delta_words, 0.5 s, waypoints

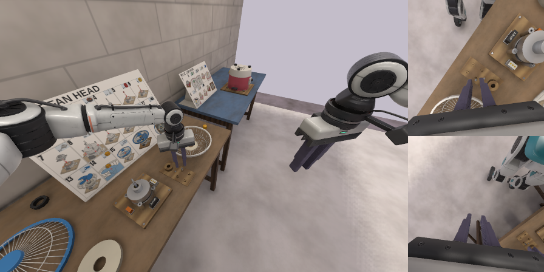R 288 341 238, 0 100 0, -98 0 -21, 28. L -103 497 357, 0 100 -1, -96 -1 -29, 22. Base. Camera 569, 0 68 73, 100 0 0

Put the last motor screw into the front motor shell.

R right 0 tipaway 0 L right 1 down 41 near 1 tipaway 0
